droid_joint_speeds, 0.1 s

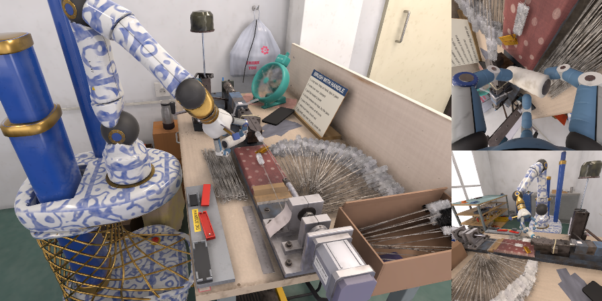R joints 4 -7 -30 138 49 47 116, 398 -58 862, 49 39 -78, -87 17 -46, 55, tips 0 -34 135, 34 20 136, -29 17 135. Torso joints 347. Camera 239 -818 1294, 15 84 -52, 98 -19 -1

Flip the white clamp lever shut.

[0.00, -0.34, 0.43, -0.06, -0.70, -0.21, 0.81, 0.63, 0.000, 0.000, 0.000, 0.000, 0.000, 0.000, 0.000, 0.000, 0.000, 0.000]
